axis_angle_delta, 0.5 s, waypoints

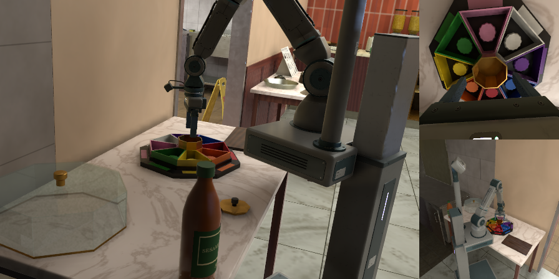R 419 207 114, -1 0 -100, 83 -56 -1, 96. Base. Camera -608 1177 541, 66 -69 -31, -70 -71 8

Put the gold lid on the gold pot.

position: -7.5 3.9 0.2; rotation: -0.76 -0.27 -0.59 0.6; gripper: 3.5
base: 0.0 0.0 0.0
